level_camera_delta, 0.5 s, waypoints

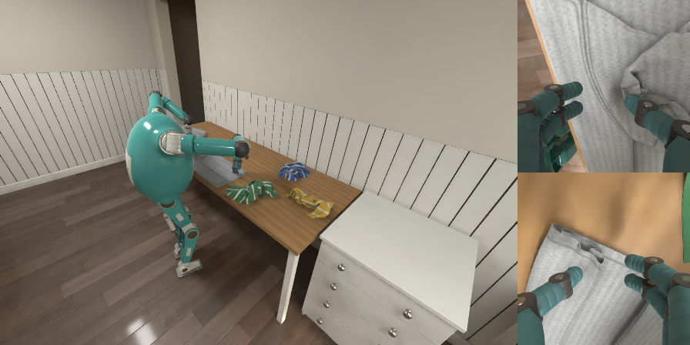R -113 804 1334, 0 100 -1, -29 -1 -96, 44, tips 0 -31 145, 12 30 147, -12 30 147. L -556 795 1620, -14 98 -14, 83 19 52, 44, tips 0 31 145, 12 -30 147, -12 -30 147. Base. Camera 1666, 2 52 85, 100 -5 0

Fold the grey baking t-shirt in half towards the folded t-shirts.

R502475510500500500499t500500500i500499500m500499500 L509474500500500500500t500500500i500501500m500501500
